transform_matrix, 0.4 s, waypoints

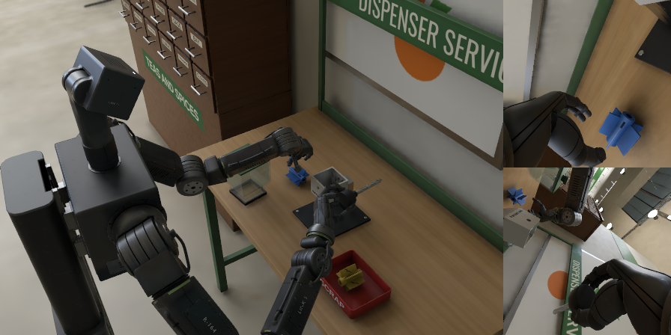R 561 -150 1047, 99 14 0, -13 90 41, 33, tips 13 16 104, 20 61 105, 5 62 105, -9 36 47, -18 35 43. L 649 263 851, -8 47 -88, -98 -17 -1, 50, tips 13 -8 104, 20 -70 105, 5 -71 105, -8 -34 55, -18 -33 49. Base. Camera 1 -973 1945, 29 73 -62, 91 -42 -7
right matrix: -0.059 -0.131 0.990 0.561 0.404 0.903 0.144 -0.150 -0.913 0.408 0.000 1.047; gripper: 0.033; thumb: 0.013 0.016 0.104; index: 0.020 0.061 0.105; middle: 0.005 0.062 0.105; ring: -0.009 0.036 0.047; little: -0.018 0.035 0.043
left matrix: 0.155 -0.985 -0.078 0.649 -0.864 -0.173 0.472 0.263 -0.479 -0.006 -0.878 0.851; gripper: 0.050; thumb: 0.013 -0.008 0.104; index: 0.020 -0.070 0.105; middle: 0.005 -0.071 0.105; ring: -0.008 -0.034 0.055; little: -0.018 -0.033 0.049
base: 0.000 0.000 0.000

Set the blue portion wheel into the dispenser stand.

right matrix: -0.059 -0.132 0.990 0.561 0.404 0.903 0.144 -0.150 -0.913 0.408 0.000 1.048; gripper: 0.019; thumb: 0.015 0.046 0.094; index: 0.018 0.045 0.101; middle: 0.005 0.046 0.099; ring: -0.009 0.035 0.047; little: -0.018 0.035 0.042
left matrix: 0.155 -0.985 -0.078 0.649 -0.864 -0.173 0.473 0.261 -0.479 -0.006 -0.878 0.841; gripper: 0.046; thumb: 0.013 -0.012 0.104; index: 0.020 -0.067 0.105; middle: 0.005 -0.068 0.105; ring: -0.008 -0.034 0.056
base: 0.000 0.000 0.001
